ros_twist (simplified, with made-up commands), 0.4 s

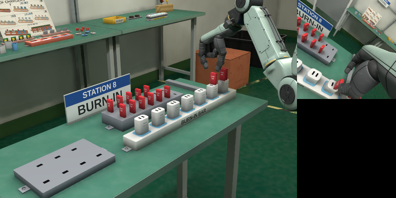R 446 -255 156, -1 1 -100, 93 -36 -1, 17, tips 19 30 149, 20 83 150, 8 51 86, -13 49 78. Camera 119 976 540, 40 -84 -38, -91 -42 -3

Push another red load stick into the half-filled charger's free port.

twist: {linear: {x: 0.187, y: 0.102, z: -0.011}, angular: {x: 0.00, y: -0.02, z: 0.05}}
gripper: {position: 0.018}
thumb: {thumb_x: 0.000, thumb_y: 0.000, thumb_z: 0.000}
index: {index_x: 0.000, index_y: 0.000, index_z: 0.000}
middle: {middle_x: -0.002, middle_y: 0.002, middle_z: 0.005}
ring: {ring_x: 0.000, ring_y: 0.000, ring_z: 0.000}
